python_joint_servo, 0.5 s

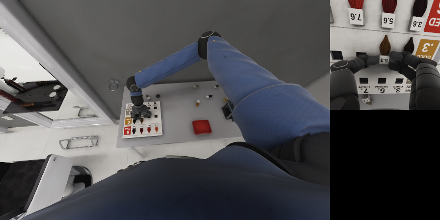R joints 81 10 -113 105 -64 -16 95, 572 115 841, 1 7 -100, 4 100 7, 22, tips 0 -25 158, 15 19 160, -15 19 160. Torso joints 861. Base. Head -9 59. Camera 125 -13 1661, 51 -8 -86, -15 -99 0
arm.servo_j([1.408, 0.178, -1.979, 1.830, -1.115, -0.281, 1.653])
arm.gripper.move(0.022)
arm.move_thumb(0.000, -0.025, 0.158)
arm.move_index(0.015, 0.019, 0.160)
arm.move_middle(-0.015, 0.019, 0.160)
torso.move(0.861)
base.move(0.000, 0.000, 0.000)
head.move(-0.150, 1.027)

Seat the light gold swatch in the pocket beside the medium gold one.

arm.servo_j([1.441, 0.203, -1.955, 1.876, -1.147, -0.259, 1.680])
arm.gripper.move(0.042)
arm.move_thumb(0.000, -0.033, 0.158)
arm.move_index(0.015, 0.031, 0.160)
arm.move_middle(-0.015, 0.031, 0.160)
head.move(-0.148, 1.024)
